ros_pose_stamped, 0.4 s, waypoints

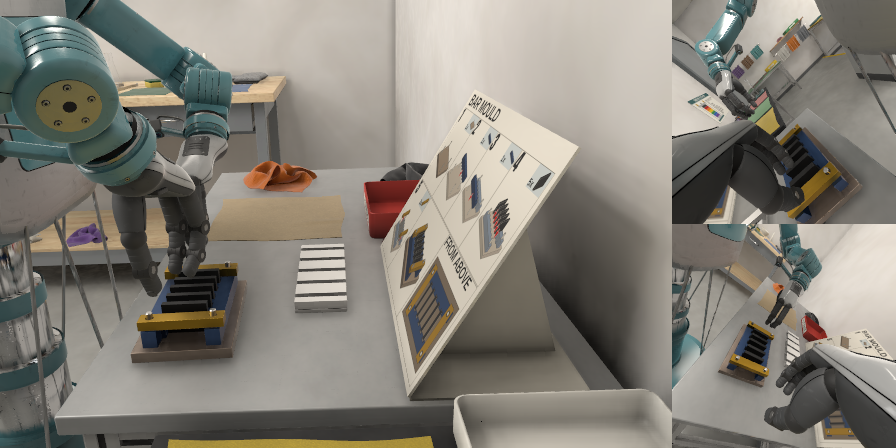R 357 -296 152, 0 0 -100, 34 94 0, 30, tips 15 24 125, 21 69 125, 4 69 126. L 329 -55 100, 2 -14 -99, -2 99 -14, 27, tips 14 -20 124, 21 -62 125, 4 -62 125. Base. Camera 527 -821 383, 0 94 -34, 100 -1 -3
right_pose: {position: {x: 0.3572, y: -0.2963, z: 0.1519}, orientation: {x: -0.172, y: -0.985, z: 0.000, w: 0.001}}
right_gripper: {position: 0.0299}
right_thumb: {thumb_x: 0.0146, thumb_y: 0.0243, thumb_z: 0.1249}
right_index: {index_x: 0.0212, index_y: 0.0694, index_z: 0.1254}
right_middle: {middle_x: 0.0039, middle_y: 0.0691, middle_z: 0.1255}
left_pose: {position: {x: 0.3288, y: -0.0551, z: 0.1003}, orientation: {x: -0.011, y: 0.998, z: -0.068, w: 0.007}}
left_gripper: {position: 0.0270}
left_thumb: {thumb_x: 0.0137, thumb_y: -0.0200, thumb_z: 0.1241}
left_index: {index_x: 0.0207, index_y: -0.0616, index_z: 0.1248}
left_middle: {middle_x: 0.0036, middle_y: -0.0623, middle_z: 0.1247}
base: {forward: 0.0000, left: 0.0000, turn_left: 0.000}

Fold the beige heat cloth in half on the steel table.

right_pose: {position: {x: 0.3570, y: -0.2961, z: 0.1519}, orientation: {x: -0.172, y: -0.985, z: 0.000, w: 0.001}}
right_gripper: {position: 0.0296}
right_thumb: {thumb_x: 0.0148, thumb_y: 0.0244, thumb_z: 0.1249}
right_index: {index_x: 0.0215, index_y: 0.0697, index_z: 0.1254}
right_middle: {middle_x: 0.0040, middle_y: 0.0689, middle_z: 0.1255}
left_pose: {position: {x: 0.3288, y: -0.0552, z: 0.1006}, orientation: {x: -0.011, y: 0.998, z: -0.068, w: 0.007}}
left_gripper: {position: 0.0272}
left_thumb: {thumb_x: 0.0137, thumb_y: -0.0205, thumb_z: 0.1241}
left_index: {index_x: 0.0207, index_y: -0.0615, index_z: 0.1252}
left_middle: {middle_x: 0.0036, middle_y: -0.0619, middle_z: 0.1247}
base: {forward: 0.0001, left: 0.0061, turn_left: 0.000}
